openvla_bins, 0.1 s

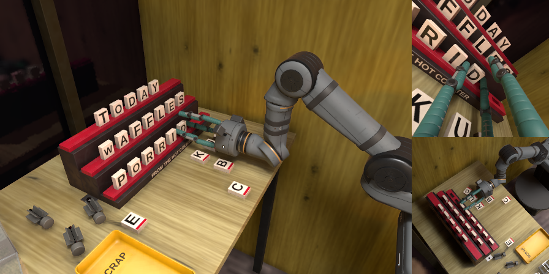R -71 -44 959, -87 -28 40, 0 -83 -56, 50. Base. Camera 571, 0 -83 -55

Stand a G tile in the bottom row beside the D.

134 128 125 122 133 120 100 128 128 128
